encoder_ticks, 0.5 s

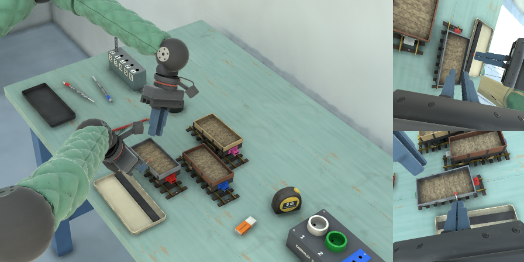R joints 115 6 -114 110 -114 45 77, 673 279 79, 45 41 -79, 68 -73 0, 1. L joints 116 67 -116 106 127 -76 -12, 699 372 123, -14 -48 -87, -65 -61 44, 14. Torso joints 524. Camera 864 -788 1144, -4 75 -66, 99 9 5
3357,2113,746,3297,748,2565,2927,1,3366,2814,731,3250,3497,1179,1908,14,524

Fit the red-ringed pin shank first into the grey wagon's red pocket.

3301,2119,777,3301,466,2598,3090,0,3308,2746,752,3139,3692,1125,1866,14,523
